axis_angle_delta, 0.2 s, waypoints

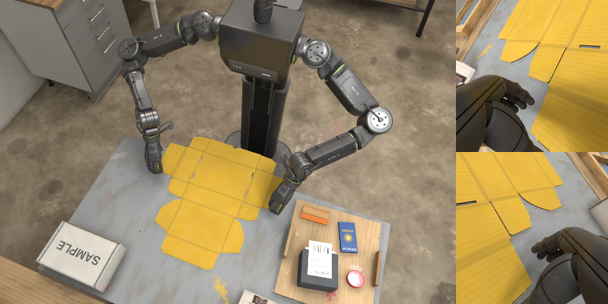R 491 -251 905, -15 -4 -99, 91 39 -16, 81, tips 13 -11 103, 17 87 105, 4 86 106, -11 90 102, -24 88 86. L 482 245 900, -9 10 -99, -90 42 12, 73, tips 13 5 104, 17 -78 105, 3 -82 105, -10 -84 102, -24 -85 87. Base. Camera 1042 275 2109, -49 -20 -85, -37 93 -1

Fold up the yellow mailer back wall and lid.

right position: 2.1 0.6 1.6; rotation: 0.69 0.51 -0.51 18.6; thumb: 0.0 0.0 0.0; index: 0.0 0.2 -0.1; middle: -0.1 0.4 -0.1; ring: 0.0 0.0 0.0; little: 0.0 0.0 0.0
left position: -3.2 -5.6 1.0; rotation: -0.61 -0.79 0.08 11.2; gripper: 5.5; thumb: 0.0 -1.0 0.0; index: 0.0 1.0 0.0; middle: 0.0 0.9 0.0; ring: 0.0 0.8 0.0; little: 0.0 0.5 0.2
base: 0.0 -0.1 0.0
